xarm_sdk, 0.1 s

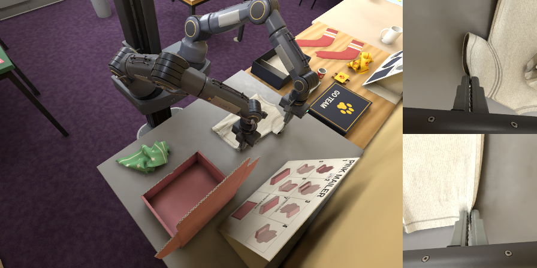R 577 -15 31, 5 0 -100, 100 0 5, 5. L 636 221 63, 5 0 -100, -100 1 -5, 2. Base. Camera 784 -478 832, -39 39 -83, 69 73 2
right.set_servo_cartesian([577.3, -15.0, 31.1, 177.3, 0.0, 89.8])
right.set_gripper_position(36)
left.set_servo_cartesian([635.6, 220.7, 62.5, -177.1, 0.0, -90.4])
left.set_gripper_position(14)
base.move(0.0, 0.0, 0.0)

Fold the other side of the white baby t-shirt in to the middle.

right.set_servo_cartesian([572.6, -14.7, 35.3, 174.3, -0.1, 89.8])
right.set_gripper_position(51)
left.set_servo_cartesian([618.2, 220.7, 76.5, -175.2, 0.0, -90.4])
left.set_gripper_position(0)
base.move(-0.1, 0.0, 0.0)
